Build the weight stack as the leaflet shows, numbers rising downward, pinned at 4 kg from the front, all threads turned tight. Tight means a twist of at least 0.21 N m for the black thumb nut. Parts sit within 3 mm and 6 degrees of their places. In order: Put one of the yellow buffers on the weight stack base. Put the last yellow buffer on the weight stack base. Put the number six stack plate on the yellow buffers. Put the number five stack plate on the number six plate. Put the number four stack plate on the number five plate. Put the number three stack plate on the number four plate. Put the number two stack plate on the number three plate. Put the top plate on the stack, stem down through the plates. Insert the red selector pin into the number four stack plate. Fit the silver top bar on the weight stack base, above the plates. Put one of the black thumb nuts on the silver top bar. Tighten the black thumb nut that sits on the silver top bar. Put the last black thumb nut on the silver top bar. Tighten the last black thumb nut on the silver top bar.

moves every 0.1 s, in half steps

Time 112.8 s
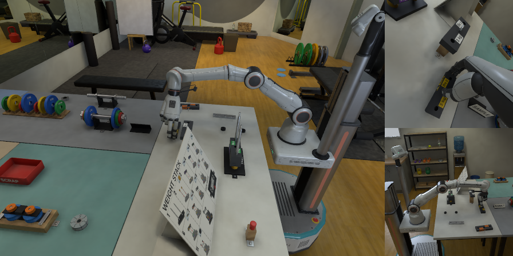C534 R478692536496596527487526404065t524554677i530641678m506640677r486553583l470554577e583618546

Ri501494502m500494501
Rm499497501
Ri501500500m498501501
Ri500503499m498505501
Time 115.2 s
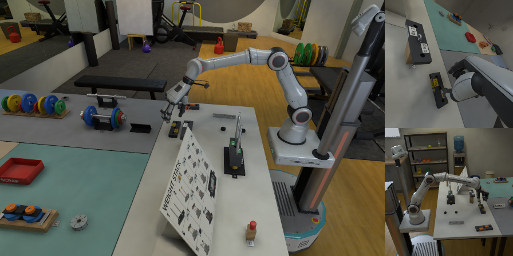C534 R483676542498599513417506444065t524554677i530641678m506640678r486553583l470554577e610592547

R509498508498532508500
R509498508498534508500
R510498510496534509500
R511498512498534508500
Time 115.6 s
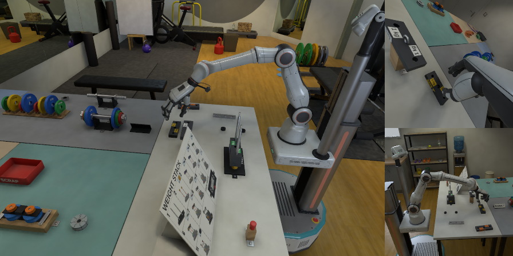C534 R484676543496599511407500464065t524554677i530641678m506640678r486553583l470554577e617587545

R511498512497534506500
R510498513495534507500
R510498517493534508500
R511500519492534507500
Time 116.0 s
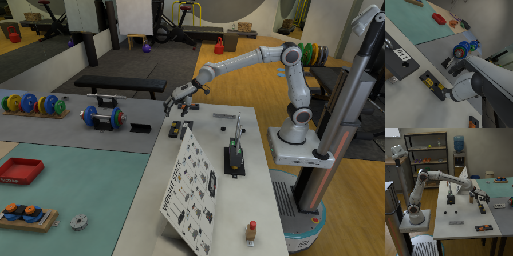C534 R486676546492599508400493493065t524554677i530641678m506640678r486553583l470554577e623585544

R511508519494532506500
R510516517494528506500
R507522512496518505500
R504526507498508501500
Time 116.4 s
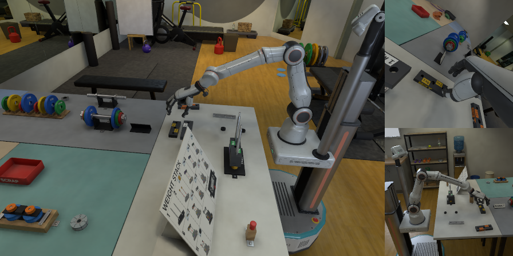C534 R487679550489599504402489514065t524554677i530641678m506640678r486553583l470554577e625584543

R502518503
hold
hold
hold
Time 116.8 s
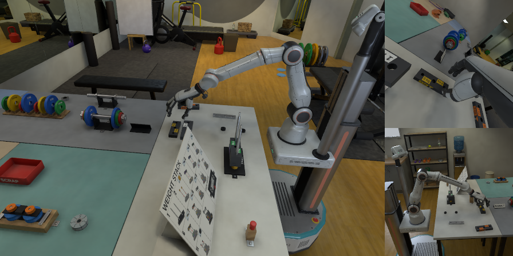C534 R487681550490599504402489515065t524554677i530641678m506640678r486553583l470554577e624584544

hold
R503498501
hold
R504498502
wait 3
R501504493
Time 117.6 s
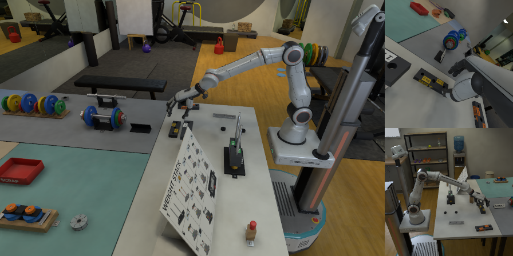C534 R488682550490599504402489515065t524554677i530641678m506640678r486553583l470554577e624584544

R499512482
R496524465501500502500
R493534456
R494538462
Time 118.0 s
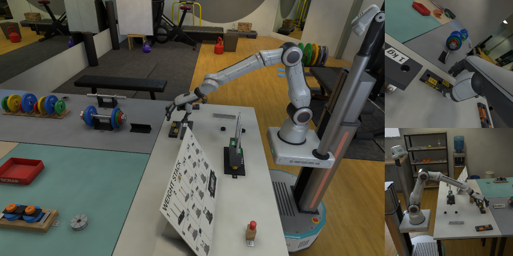C534 R486687543489599504402489515065t524554677i530641678m506640678r486553583l470554577e622585542

R497538474
R499534487
R502532496
R503526501
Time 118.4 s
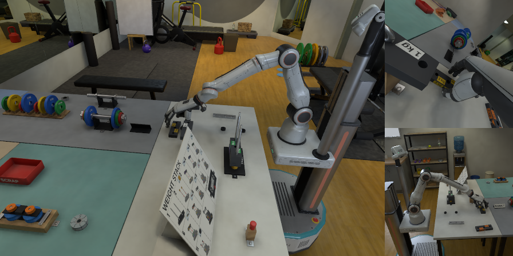C534 R485695540489599504402489515065t524554677i530641678m506640678r486553583l470554577e618587541

R503520501
R503512501t500500499
Rt501502498
Rt501500498
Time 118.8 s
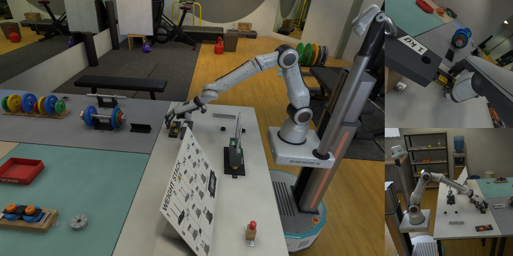C534 R486697539489599504402489515064t523555675i530641678m506640678r486553583l470554577e617588540

Rt501502498
Rt501501499i500495500m500489500
Rt501496502i500483503m499483500
Ri502483502m498489502
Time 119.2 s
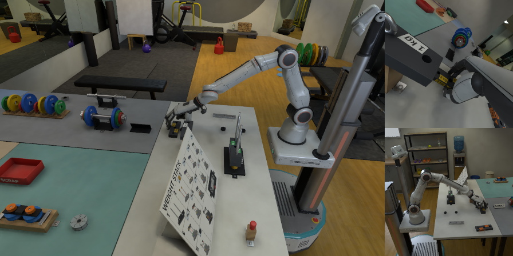C534 R486697539489599504402489515055t523557674i530633679m506632678r486553583l470554577e617588541

Rt503511499i504482502m499483499
Rt506526490i504482500m500483498
Ri504482500m502483498
Rt505524490i504482500m502483498
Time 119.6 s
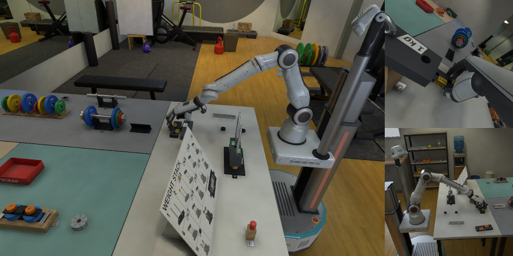C534 R486697540489599504402489515044t525558675i535623680m506624678r486553583l470554577e617588541

Ri504482500
Ri503482499
Ri502482499
hold
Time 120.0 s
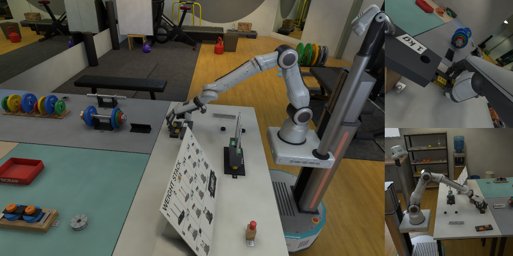C534 R485697540489599504402489515044t526558675i540622680m507624678r486553583l470554577e617588541

hold
R503500501
R503492501
R503482501
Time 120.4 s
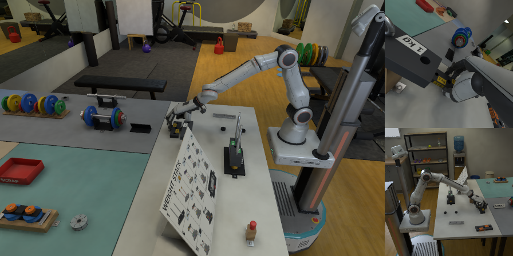C534 R486697540490599504402489515044t526557675i542621680m508623679r486553583l470554577e617588541

R503468501
R501452502
R501442502
R500444500
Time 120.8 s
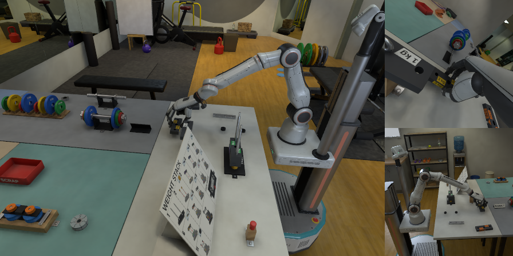C534 R486689540490599504402489515044t527556676i542620680m508622679r486553583l470554577e620586541

R500460500
R501478502
hold
R503490501
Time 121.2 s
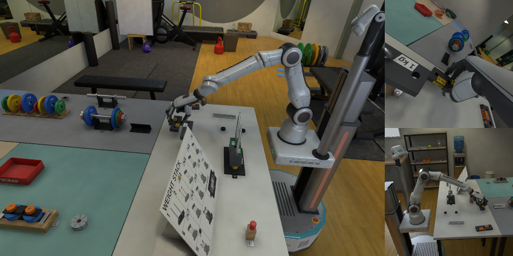C534 R486686540490599504402489515044t527556676i542620680m508622679r486553583l470554577e621586541

hold
hold
hold
R502480499
R500464496
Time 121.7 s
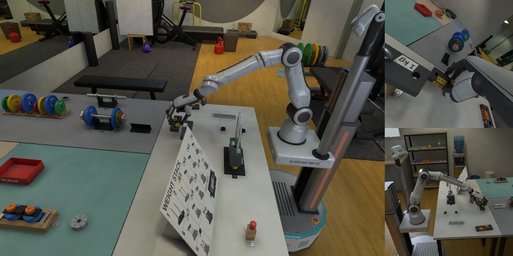C534 R486685539490599504402490515044t527556676i542620680m508622679r486553583l470554577e622585541

R498440485501502502500
R500422472
R504408459498500501500
R510406453
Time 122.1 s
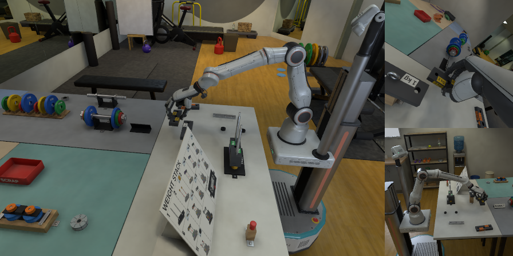C534 R485670533490599504402490516044t527556676i542620680m507622679r486553583l470554577e626584539

R520412447500500500500
R533416440500500500500
R545424438499498498500
R555432439
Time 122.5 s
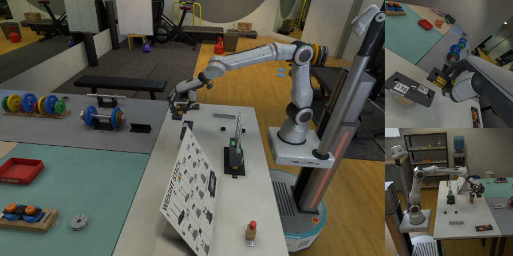C534 R492654520491600504402491516044t527555676i542620680m507622679r486553583l470554577e633581537

R562440439500498500500
R570446441500498500500
R577450445
R578452446499498498500
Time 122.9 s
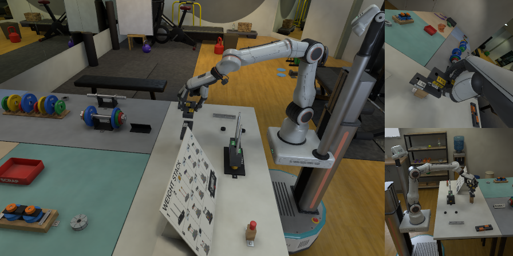C534 R507643507491600504402490515044t527555676i542620680m507622679r486553583l470554577e644579538

R580454447501498497500
R581454449
R582456451501498497500
R583454452
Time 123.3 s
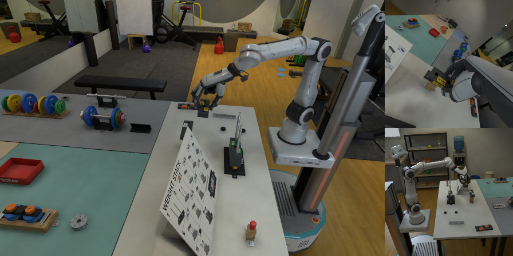C534 R524634496492600505401491514044t527555676i542620680m507622679r486553583l470554577e655578541

R583454452
R584454450
R583456448501500497500
R581458449
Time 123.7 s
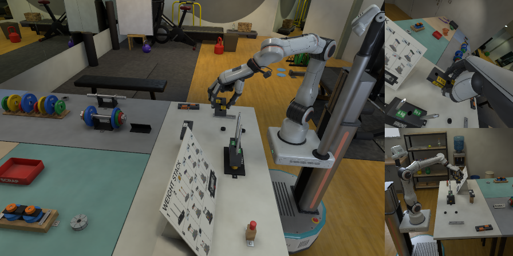C534 R542625484492600505401492514044t527555676i542620680m507621679r486553583l470554577e661578545

R576466452502498499500
R568476459
R546492472
R523506487
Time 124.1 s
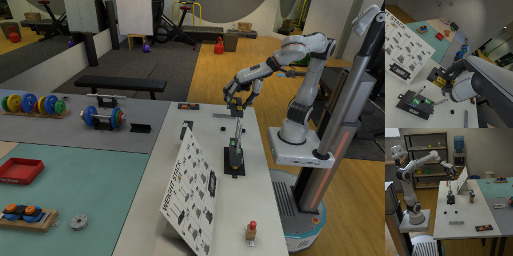C534 R556621475492600506401491513044t527555676i542620680m507621679r486553583l470554577e663578548

R507508496
hold
hold
hold
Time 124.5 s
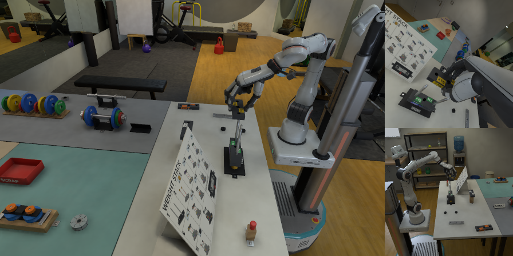C534 R557623474493600506401492513044t527555676i542620680m507621679r486553583l470554577e663578548

hold
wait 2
R500494504
hold
R501492502
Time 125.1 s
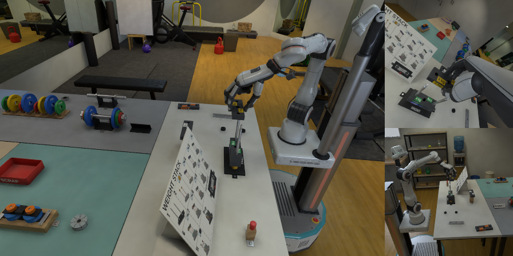C534 R557623475493600506401493513044t527555676i542620680m507621679r486553583l470554577e663578548

hold
R503494501
R508496502
R514500501
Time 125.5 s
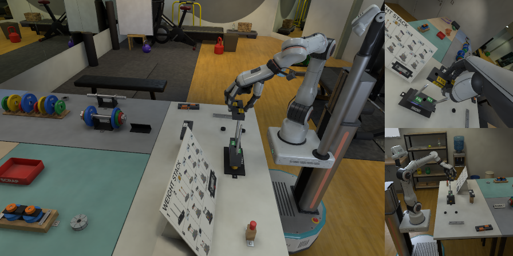C534 R557623474493600506401493513044t527555676i542620680m507621679r486553583l470554577e663578548

R521506500
R521510500
R517512502
R512514500
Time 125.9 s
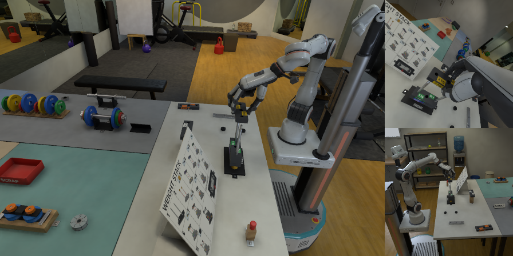C534 R561627474493600506401492513044t527555676i542620680m507621679r486553583l470554577e665579550

R507514501500500500500
R504514502
R502514503
R502514503
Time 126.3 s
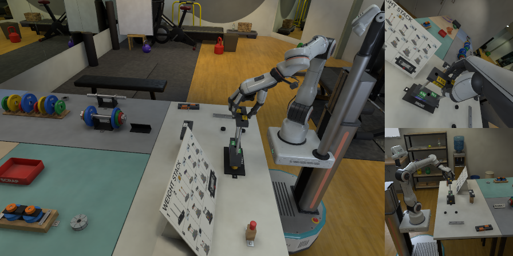C534 R562632474494600506401493513044t527555676i542620680m507621679r486553583l470554577e665579551

R501514502
R501516502
R501518502
R502516503
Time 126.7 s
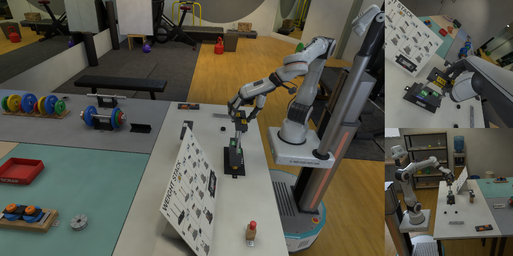C534 R562637474494600506401493513044t527555676i542620680m507621679r486553583l470554577e665579551

R502506503
hold
hold
hold
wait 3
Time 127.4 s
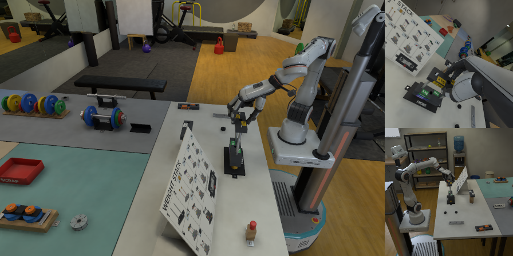C534 R562639474494600506401493513044t527555676i542620680m507621679r486553583l470554577e665579551

R499490503
hold
hold
hold
R502506503
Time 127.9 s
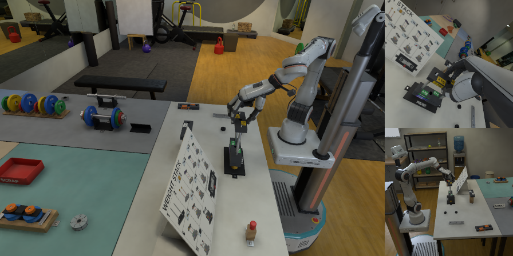C534 R562639474494600506401493513044t527555676i542620680m507621679r486553583l470554577e665579551

R504520502500500504500
R504538500503500510500
R504548500506500515500
R504558500508500514500
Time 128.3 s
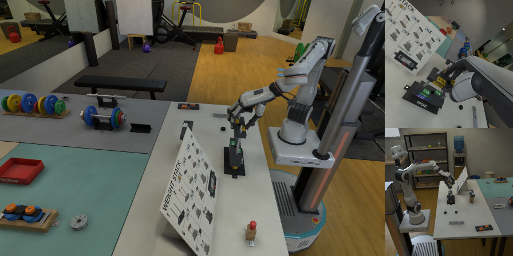C534 R562648474488599508402487513044t527555676i542620680m507621679r486553583l470554577e665579552

R504560500505500509500
R503568501501500506500
R502578503
R502576503500500500500
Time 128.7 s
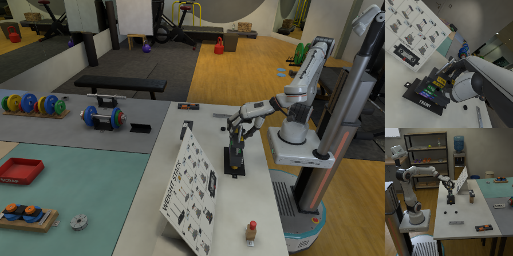C534 R562660474483598511402482513044t527556676i542620680m507622679r486553583l470554577e663578550

R501566502
R501544502
R502524503
R502506503
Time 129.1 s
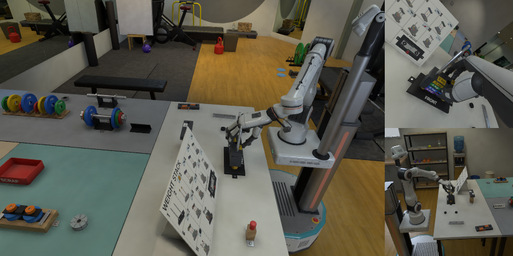C534 R562673474484598511402483513044t527555676i542620680m507622679r486553583l470554577e661578547

hold
hold
Rt496499500i501508500m500517500
Rt495501499i501511499m501517500
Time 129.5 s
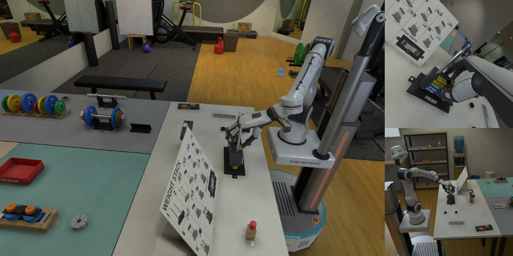C534 R562673474484598510402483513050t526556675i543624680m507629679r486553583l470554577e661578547

Rt494502499i501513499m501517500
R499504503500500500500t495505498m500512499
Rt497507497i501502501m500503500
Rt498509496i501501501m500499500
